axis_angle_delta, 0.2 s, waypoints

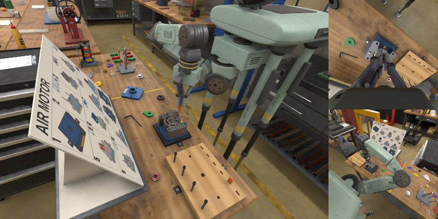R 484 79 130, 0 1 -100, -54 84 1, 3. Base. Camera 812 504 524, -39 -66 -64, -89 46 7

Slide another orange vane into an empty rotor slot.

position: 0.1 -1.1 -2.0; rotation: -0.16 0.00 -0.99 3.0; gripper: 0.0
base: 0.0 0.0 0.0
